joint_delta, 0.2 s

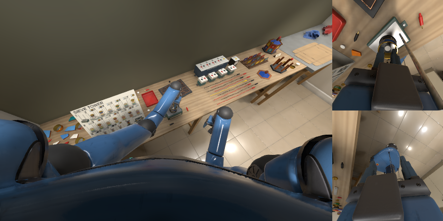R joints 14 -5 118 0 -113 11, 381 -292 142, 0 0 -100, -43 -90 0, 69. L joints -27 32 63 0 -96 4, 563 -33 123, 0 0 -100, -40 -92 0, 22. Torso joints 815. Base. Camera 96 3 883, 48 2 -87, 5 -100 0

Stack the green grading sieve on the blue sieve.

L504501523500476496500 B500500500
